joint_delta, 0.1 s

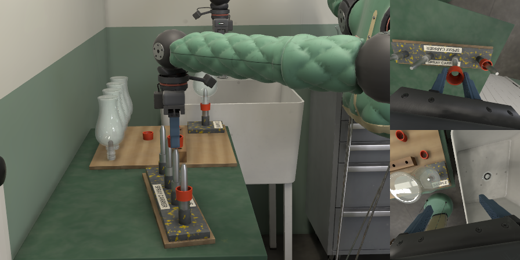R joints -8 114 7 132 -73 73 -138, 525 -438 282, 0 0 -100, 0 -100 0, 110. L joints 89 64 -90 114 -91 89 -131, 701 352 188, 0 0 -100, 1 100 0, 36. Torso joints 645. Base. Camera 706 1569 553, -4 -96 -27, -100 5 -1

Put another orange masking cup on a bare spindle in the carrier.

L497500499500497497500497 B500500500
